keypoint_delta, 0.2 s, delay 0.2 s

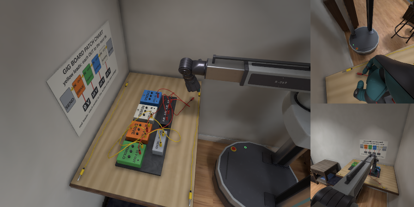R 227 727 860, 5 65 76, 50 64 -58, 8, tips 18 28 104, 18 67 105, 7 36 86, -9 31 78, -18 32 70. Base. Camera 902, -1 72 69, 100 1 0

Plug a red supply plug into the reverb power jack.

R502512520501525483511522474t500500500i500500500m500500499r500500500l500500501
